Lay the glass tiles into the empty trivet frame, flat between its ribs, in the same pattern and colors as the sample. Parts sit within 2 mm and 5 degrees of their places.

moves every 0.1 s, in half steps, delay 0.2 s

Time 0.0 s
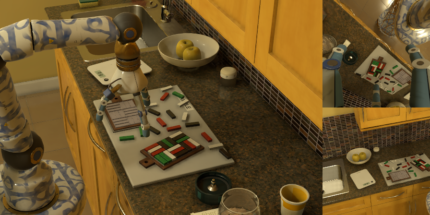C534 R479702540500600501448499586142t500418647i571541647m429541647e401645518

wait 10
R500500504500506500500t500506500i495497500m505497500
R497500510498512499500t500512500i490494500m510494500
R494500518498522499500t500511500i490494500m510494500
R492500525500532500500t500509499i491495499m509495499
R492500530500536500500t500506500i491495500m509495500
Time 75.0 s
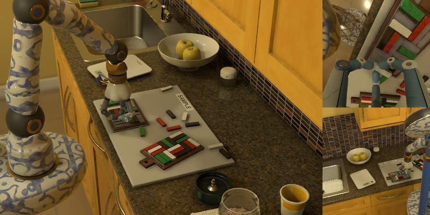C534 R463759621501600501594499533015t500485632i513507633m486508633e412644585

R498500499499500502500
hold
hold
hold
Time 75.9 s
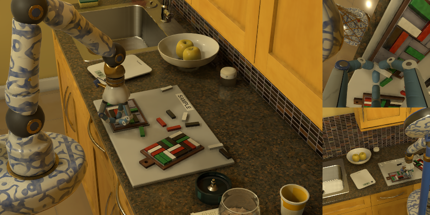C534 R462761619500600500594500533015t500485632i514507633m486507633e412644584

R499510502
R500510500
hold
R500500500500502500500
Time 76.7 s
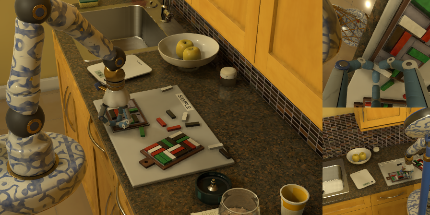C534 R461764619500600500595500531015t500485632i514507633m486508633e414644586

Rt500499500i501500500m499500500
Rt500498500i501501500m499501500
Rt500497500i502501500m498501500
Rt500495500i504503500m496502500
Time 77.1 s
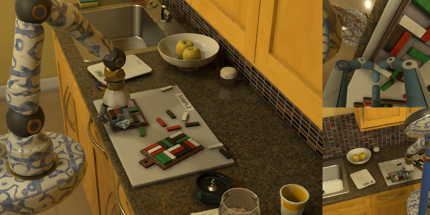C534 R461764619500600500595500531016t500485632i514507633m485508633e414644586

Rt500495500i505503500m496503500
hold
Ri502502500
hold
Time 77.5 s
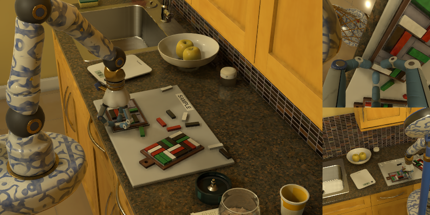C534 R461764619500600500595500531025t500479632i518510633m482510633e414644586

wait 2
R500492500
R503486499
R517482499500498500500
R537482496
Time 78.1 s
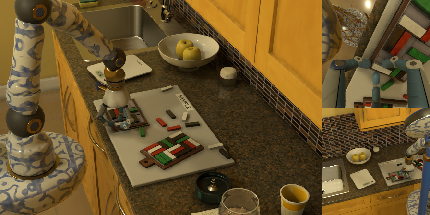C534 R462763620500600500595500531028t500478632i519511633m481511633e413644586

R568486496500498500500
R595490493
R606496493500498500500
R606500493
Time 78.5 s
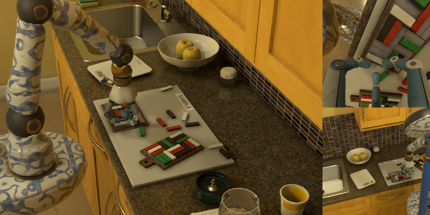C534 R470759619500600500595500532028t500478632i519511633m481511633e416645587

R604504494501496498500
R596510494
R570514495499498497500
R543512498499498497500
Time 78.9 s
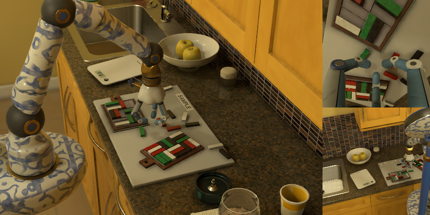C534 R493759618499600500594501534028t500478632i519511633m481511633e431651593

R519506500
R505502499
hold
hold
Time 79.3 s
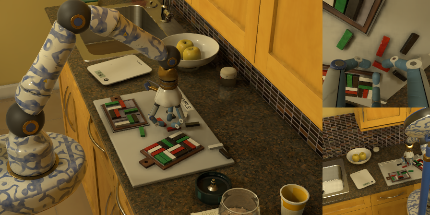C534 R504761617500600500594500535028t500478632i519511633m481511633e439655595

hold
R501506498493500491500e488498516
R504512498485502482500
R505512499483502478500
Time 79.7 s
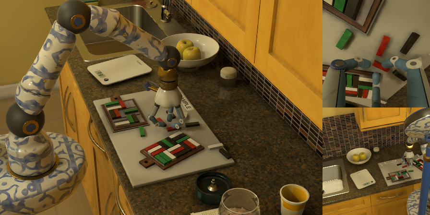C534 R504762617500600500594500535028t500478632i519511633m481511633e439655595

R505512496483500481500
R502512497489500487500
R500512500
R500508500
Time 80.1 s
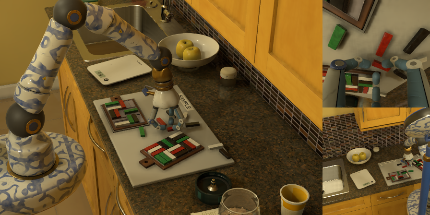C534 R505764616514598489593491535028t500478632i519511633m481511633e435655601

hold
hold
Rt500503500i497498499m503498499
Rt500505500i495497499m505497499
Ri495497500m505497500
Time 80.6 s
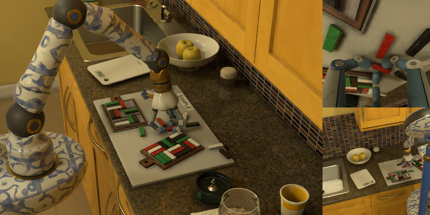C534 R506766616516598487593489535028t500478632i519511633m481511633e435655602

Rt500504500i496498500m504498500
Rt500503500i496498500m504498500
Rt500503500i495497500m504498500
Rt500499500i499500499m501500499
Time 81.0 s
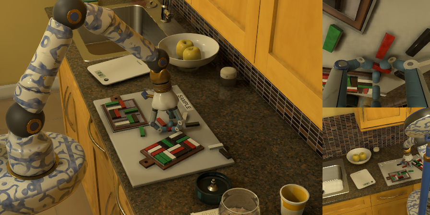C534 R506766616516598487593489535017t500483632i515508633m486508633e435655602

Rt500500499i498499498m503499498
hold
R500494500m502499498
R497484501
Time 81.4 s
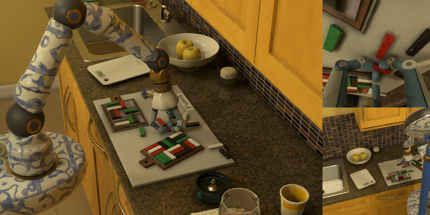C534 R506766616516598487593489535016t500484632i514507633m486508633e435655602

R486476501506500506500
R470470503509500512500
R445470507511502513500
R423474513512502514500
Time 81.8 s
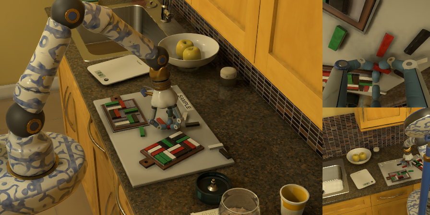C534 R504763616514598489593490535015t500484632i514507633m486507632e433654600

R413484514512500514500
R413494514510500515500
R412498515506500510500
R410500514
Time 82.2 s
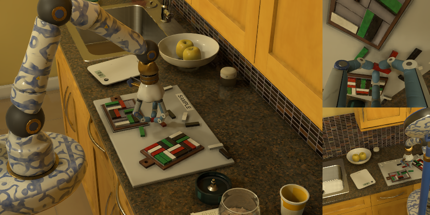C534 R489758619505600497594497534015t500484632i514507633m486507632e425649593

R413504514
R419506515
R440508511
R462508505
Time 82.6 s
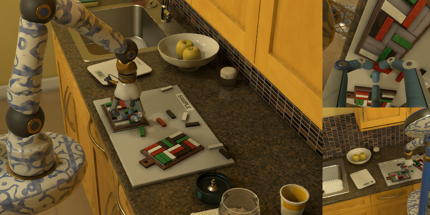C534 R469758622501600500594499534015t500484632i514507633m486507632e415645588

R485504503
hold
R500500500502500501500
hold
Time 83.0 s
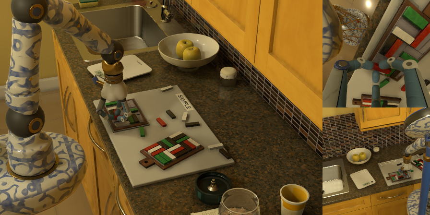C534 R460760623500600500594500534015t500484632i514507633m486507632e411644585

hold
hold
hold
R502506501500502500500
R502514501500504500500
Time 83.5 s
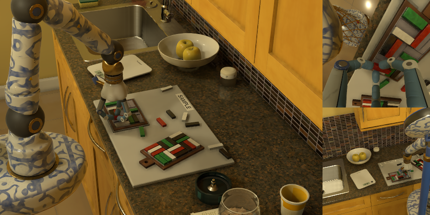C534 R460760623500600500594500534015t500484632i514507633m486507632e411644585

R502514501
R502510501
hold
hold
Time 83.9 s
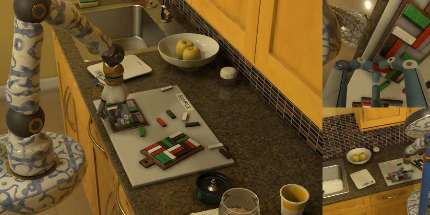C534 R460762623500600500595500532015t500484632i514507633m486507632e413644587

hold
Rt500499500i498500499m502500499
Rt500497501i501502500m499502500
Rt500495501i504503500m496503500
Rt500495501i505504500m495504500
